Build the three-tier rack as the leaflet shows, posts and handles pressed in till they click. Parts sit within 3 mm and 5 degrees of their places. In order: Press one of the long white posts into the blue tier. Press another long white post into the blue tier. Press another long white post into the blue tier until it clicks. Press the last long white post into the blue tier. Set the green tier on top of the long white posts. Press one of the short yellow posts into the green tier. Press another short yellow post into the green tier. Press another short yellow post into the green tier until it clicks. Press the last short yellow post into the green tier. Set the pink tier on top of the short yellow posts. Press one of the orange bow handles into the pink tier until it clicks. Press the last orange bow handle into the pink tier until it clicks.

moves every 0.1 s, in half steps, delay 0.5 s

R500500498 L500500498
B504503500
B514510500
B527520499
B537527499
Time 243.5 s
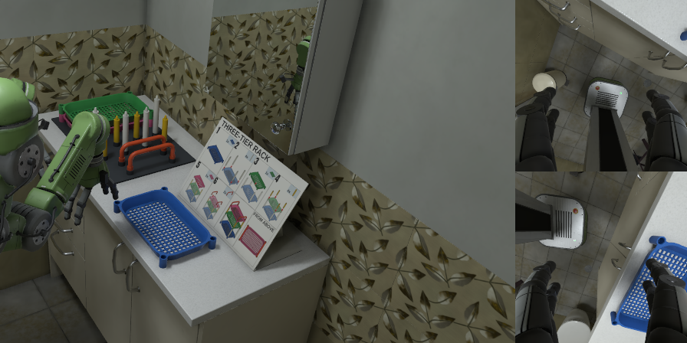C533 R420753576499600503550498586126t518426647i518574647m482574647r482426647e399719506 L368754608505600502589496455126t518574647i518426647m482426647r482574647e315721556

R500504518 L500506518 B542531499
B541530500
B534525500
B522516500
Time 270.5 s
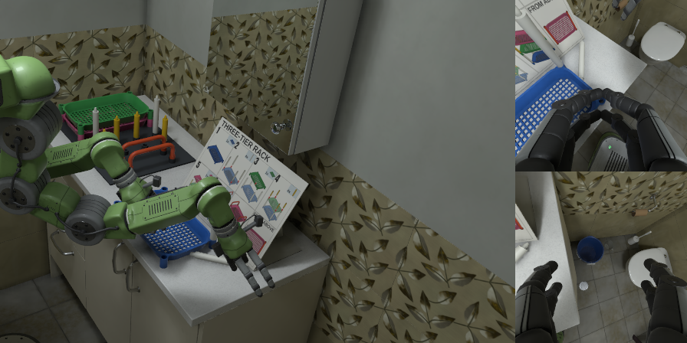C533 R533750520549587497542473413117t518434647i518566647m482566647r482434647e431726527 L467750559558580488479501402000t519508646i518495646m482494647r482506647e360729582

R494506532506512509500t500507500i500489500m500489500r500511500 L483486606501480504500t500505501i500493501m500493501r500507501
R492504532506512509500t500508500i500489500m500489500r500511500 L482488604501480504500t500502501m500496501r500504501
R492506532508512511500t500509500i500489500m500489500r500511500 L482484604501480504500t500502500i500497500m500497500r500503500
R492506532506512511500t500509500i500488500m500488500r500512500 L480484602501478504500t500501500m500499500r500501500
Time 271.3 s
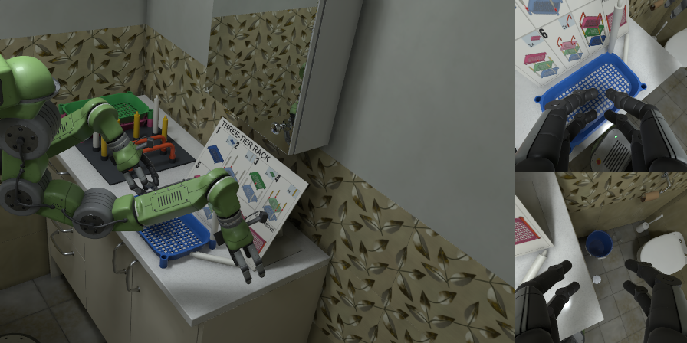C533 R531753531539592497532483407071t518453647i518539647m482539647r482461647e434722530 L456742597555583500502499400011t519514647i518487647m482486646r482514647e355728594

R492506532504512511500t500503500i500494499m500494499r500506499 L480486602502480502500t500502500i500498500m500499500r500501500
R492504532504514511500t500515495i500474490m500474490r500526490 L480484604502478500500m500499500
R492506532504514509500t500503500i500500501m500500501r500500501 L480484604502478500500t500502500i500498500m500498500r500502500
R492506532504514509500t500501501i500504502m500504502r500496502 L482486602502480500500
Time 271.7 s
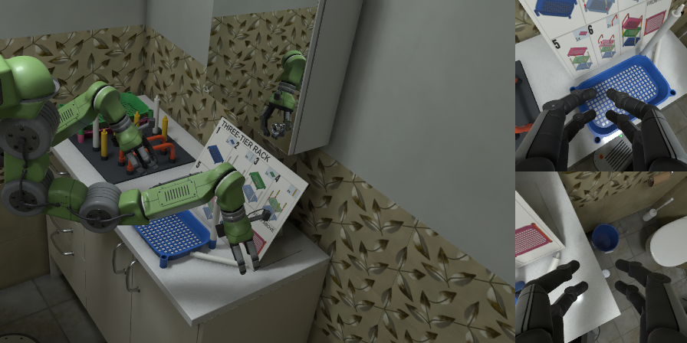C533 R529755538531595498524490403044t518465647i518525647m482525647r482475647e437719533 L453739620552585509517500402013t519515647i518485647m482485646r482515647e356726600

R492506532504512509500t500497502i500513504m500513504r500487504 L482486602502480500500t500502500i500498500m500498500r500502500
R492504532504512509500t500500501 L480486604504480499500r500502500
R492506532504514511500 L480488602504480497500t500502500i500497500m500498500r500502500
R492506532504514511500 L480490602502480498500i500498500m500498500r500502500
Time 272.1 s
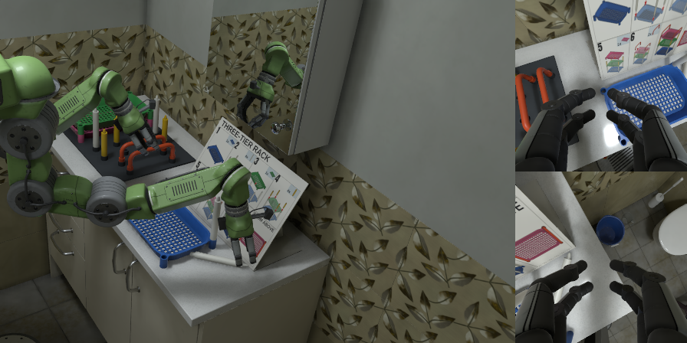C533 R528756545523597498515494401015t518479644i518510642m482510642r482490642e440716536 L449736642550585517532500405018t519517647i518483647m482483646r482516647e358723607

R492506532502514510500 L480492604502478498500t500502500i500498500m500497500r500502500
R492506532502514510500 L480492604504478497500r500502500
R490508533502514510500 L480494602505480495500t500502500i500498500m500498500r500503500
R488510531502512510500 L480496602505480495500t500502500i500498500r500502500
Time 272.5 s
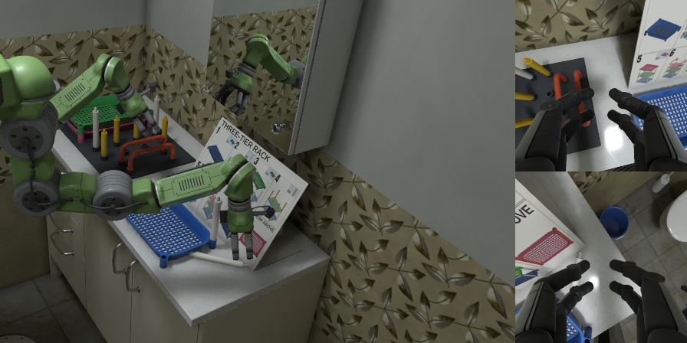C533 R527758552515599499505498400029t518477646i518522646m482522646r482478646e444712538 L446734665547585525545501411022t519519647i518481647m482481646r482519647e360720616

R484514530502510510500 L480498602503480495500t500503500i500497500m500498500r500502500
R480520522502508508500 L482498602503480495500t500502500
R478522515501506504500 L482500602505480495500t500502500i500498500m500497500r500502500
R479520508500504502500 L483500595505482493500m500498500
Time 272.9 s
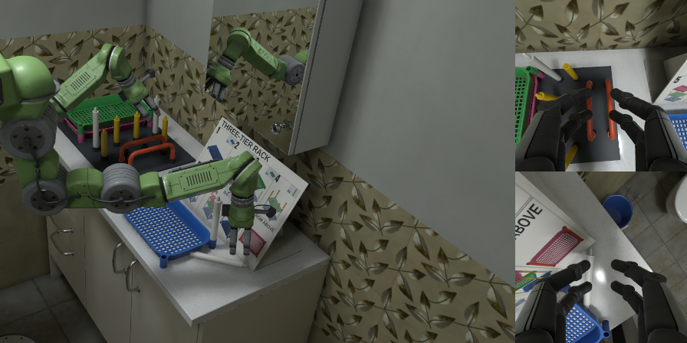C533 R526760560507600499495499400029t518477647i518522646m482522646r482478646e447709542 L442732688544584533559501419026t519521647i518479647m482479646r482521647e362716625

R483514506 L486504580503486493500i500499500
R486510503 L494516550503492495500
R492506500 L499522523
R496502499 L501514504502498500500
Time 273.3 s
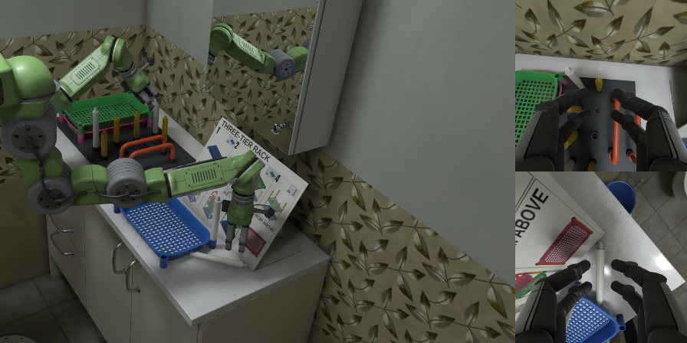C533 R522764565500600500487500401029t518477647i518522646m482522646r482478646e448709543 L439732710541582541570501428032t519524647i518476647m482477647r482523647e363711635

L500502498
hold
hold
hold
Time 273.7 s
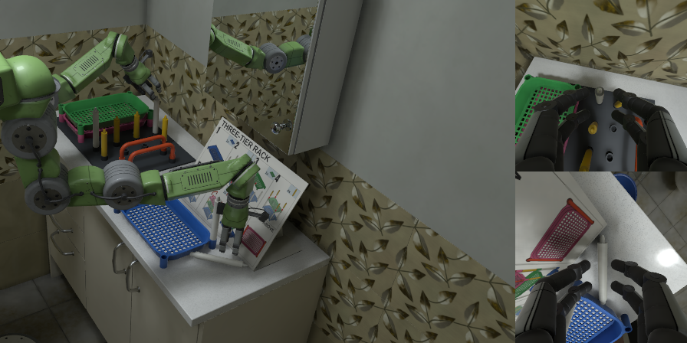C533 R520768567500600500486500401029t518477647i518522646m482522646r482478646e446710543 L437735725540580546576500435033t519525647i518475647m482475647r482525647e364709641

R497516496e502516500 Le502496502
R497534495
R499546494500502500500
R499546496t500503500i500497500m500497500r500503500
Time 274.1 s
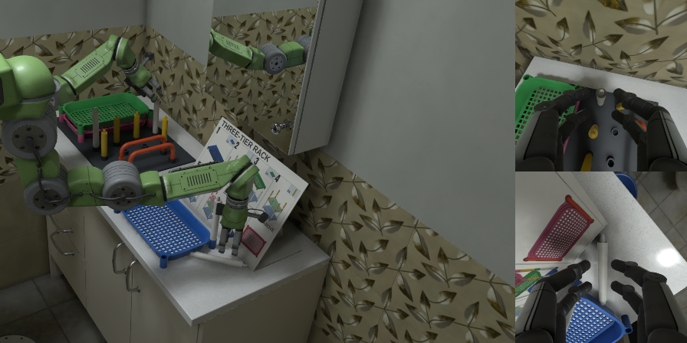C533 R520768566500600500486500401029t518477647i518522646m482522646r482478646e446710543 L437736726539579546576500435034t519525647i518475647m482475647r482525647e364709641

R498542498t500505500i500495500m500495500r500505500
R498530500t500505500
R498514500t500505500i500495500m500495500r500505500
Rt500505500i500495500m500495500r500505500
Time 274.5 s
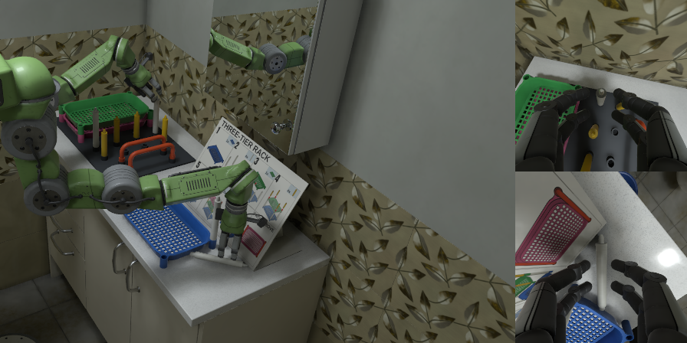C533 R520774566500600500486500401029t518477647i518522646m482522646r482478646e446714543 L437736726539579546576500435034t519525647i518475647m482475647r482525647e364709640

R496498499t500503500i500498500m500495500r500505500
Rt500506498i500492497m500492497r500507497
Rt500516492i500476489m500477489r500523489
Rt500526486i500464479m500464479r500535479
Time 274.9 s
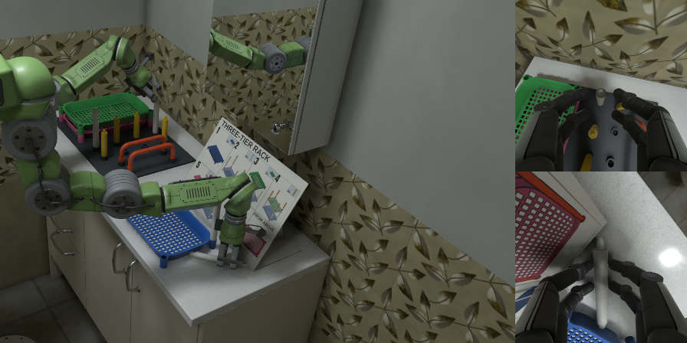C533 R520781566500600500485500401019t518483647i518518647m482518647r482482647e446717543 L437736726539579546576500435034t519525647i518475647m482475647r482525647e364709640

R498498500t500528484i500461476m500462476r500538476
hold
Rr500537477
Rt500526485
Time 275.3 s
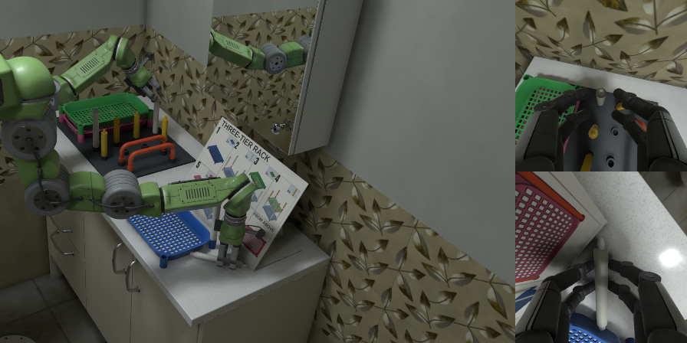C533 R520782565500600500485500401015t518485647i518516646m482515646r482485646e445717543 L437736726539579546576500435034t519525647i518475647m482475647r482525647e364709640

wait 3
R504486491
R511472482502500500500
R514462477504498499500
R509458474505496497500
R492460481511488494500
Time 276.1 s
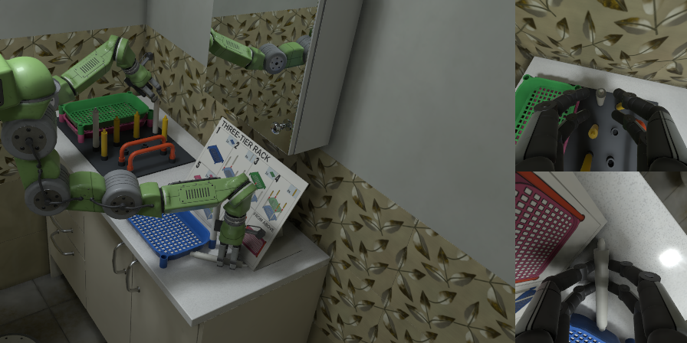C533 R520782566500600500485500401013t518487646i518515646m482515646r482486645e445717543 L437736726539579546576500435034t519525647i518475647m482475647r482525647e364709640

R475464487520482490500
R463466491524478487500
R462466494525476485500
R464466495525474483500
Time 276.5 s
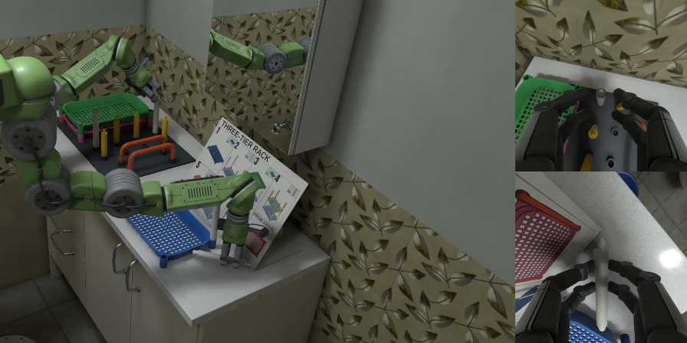C533 R522776562500600502486502401013t518487646i518515646m482515646r482486645e447714541 L437736726539579546576500435034t519525647i518475647m482475647r482525647e364709640

R464468495525476481500
R464468495523478481500
R464470493523478481500
R464470493522476479500
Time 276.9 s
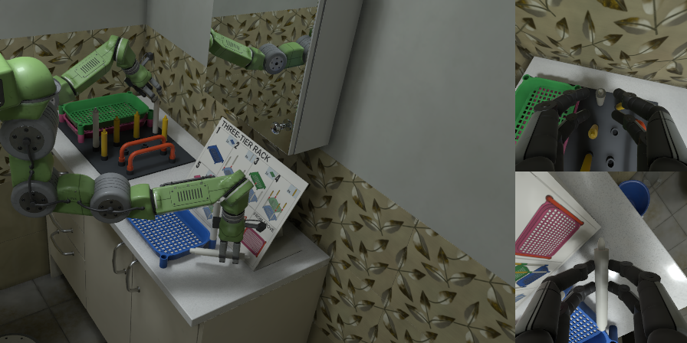C533 R518768560508598517501517401013t518487646i518515646m482515646r482486645e436717535 L437736726539579546576500435034t519525647i518475647m482475647r482525647e364709640

R464468493522478477500
R464468495522478477500
R464470495521478475500
R464470495521480475500
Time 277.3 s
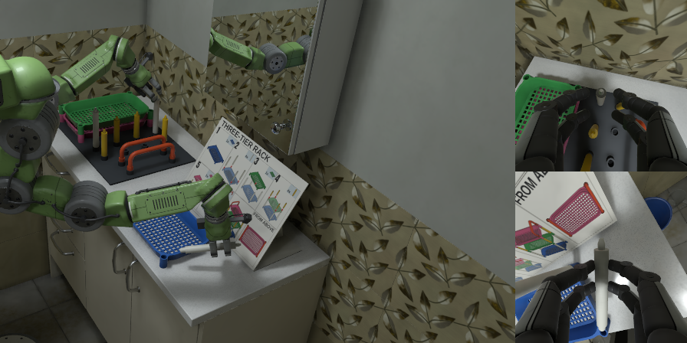C533 R511761559517592536521532408013t518487646i518515646m482515646r482486645e423721530 L437736726539579546576500435034t519525647i518475647m482475647r482525647e364709641

R464470495521482475500
R464470495521482473500
R466470495521482471500
R466472495520484469500
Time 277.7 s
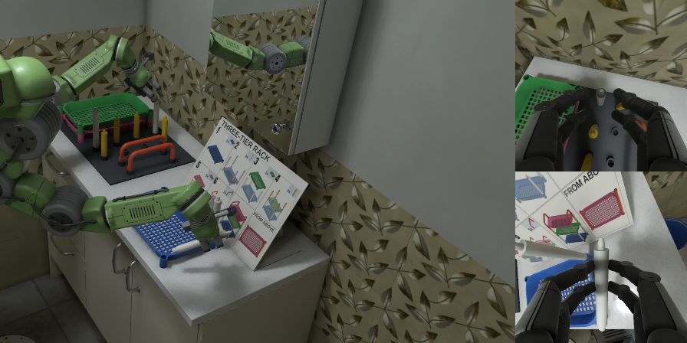C533 R503754559526579555545541420013t518487646i518515646m482515646r482486645e412724528 L437736726539579546576500435034t519525647i518475647m482475647r482525647e364709641

R464476493518486470500
R464480495518486470500
R464484495518486470500
R466488495518488468500
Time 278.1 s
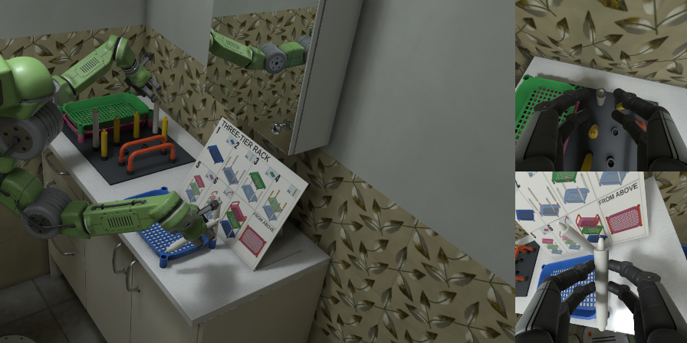C533 R497748558532566568561541432013t518487646i518515646m482515646r482486645e402726528 L437736726539579546576500435034t519525647i518475647m482475647r482525647e364709641

R466492495518490468500
R464496495520492467500
R464498495519492465500
R467502497517494466500
